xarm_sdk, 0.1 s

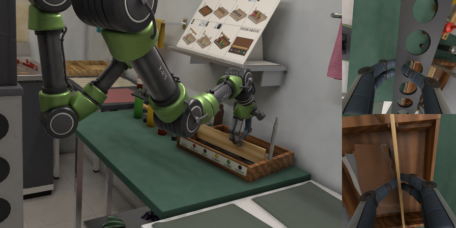R 694 25 86, -4 0 -100, -98 -17 4, 0, tips 0 -9 145, 12 8 146, -12 9 146. L 463 231 186, 16 4 -99, 96 24 17, 8, tips 0 12 144, 12 -13 146, -12 -13 146. Base. Camera -210 -881 532, 53 80 -28, 84 -53 10
right.set_servo_cartesian([693.9, 25.2, 85.8, 177.4, 0.3, -80.3])
right.set_gripper_position(0)
right.move_thumb(0.0, -8.6, 144.5)
right.move_index(11.5, 8.5, 145.8)
right.move_middle(-11.5, 8.5, 145.8)
left.set_servo_cartesian([462.5, 231.1, 186.2, 170.4, -0.1, 103.8])
left.set_gripper_position(53)
left.move_thumb(0.0, 11.7, 144.5)
left.move_index(11.5, -13.1, 145.9)
left.move_middle(-11.5, -13.3, 145.6)
base.move(0.0, 0.0, 0.0)

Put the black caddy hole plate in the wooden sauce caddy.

right.set_servo_cartesian([692.7, 25.1, 78.9, 176.7, 0.4, -79.8])
right.move_thumb(0.0, 8.7, 136.3)
right.move_index(11.5, -8.6, 137.4)
right.move_middle(-11.5, -9.5, 136.7)
left.set_servo_cartesian([462.5, 230.9, 186.5, 170.3, -0.1, 103.8])
left.set_gripper_position(0)
left.move_thumb(0.0, -5.5, 136.4)
left.move_index(11.5, 2.3, 139.2)
left.move_middle(-11.5, 3.4, 137.9)
base.move(0.0, 0.2, 0.0)
